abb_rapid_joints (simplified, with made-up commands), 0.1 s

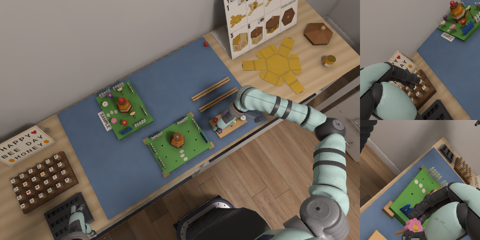R joints 51 65 -43 98 130 -82 -33, 468 -222 115, 0 0 -100, 0 100 0, 18, tips 13 21 104, 20 50 106, 6 53 105. L joints 17 122 -12 130 97 -49 65, 418 352 251, 0 0 -100, -100 0 0, 81, tips 13 10 103, 18 -89 104, 3 -89 105. Torso joints 243. Base. Camera 304 80 1098, 27 -17 -95, -52 -85 0
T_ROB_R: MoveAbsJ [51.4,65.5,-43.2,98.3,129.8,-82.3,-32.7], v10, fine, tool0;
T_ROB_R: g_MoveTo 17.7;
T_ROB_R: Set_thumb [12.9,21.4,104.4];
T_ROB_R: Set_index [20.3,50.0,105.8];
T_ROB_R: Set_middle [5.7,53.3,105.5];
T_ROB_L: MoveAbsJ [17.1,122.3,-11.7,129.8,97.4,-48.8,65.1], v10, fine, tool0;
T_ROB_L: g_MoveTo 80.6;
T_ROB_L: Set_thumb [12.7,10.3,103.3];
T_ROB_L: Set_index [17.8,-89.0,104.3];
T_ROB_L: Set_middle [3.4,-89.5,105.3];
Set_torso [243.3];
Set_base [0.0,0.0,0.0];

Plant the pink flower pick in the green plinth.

T_ROB_R: MoveAbsJ [56.1,62.5,-45.4,101.2,127.3,-81.5,-25.1], v300, fine, tool0;
T_ROB_R: g_MoveTo 2.7;
T_ROB_R: Set_thumb [12.8,26.6,103.2];
T_ROB_R: Set_index [19.9,47.3,105.2];
T_ROB_R: Set_middle [5.5,49.8,104.3];
T_ROB_L: MoveAbsJ [17.0,122.2,-11.6,129.7,97.4,-48.8,65.1], v10, fine, tool0;
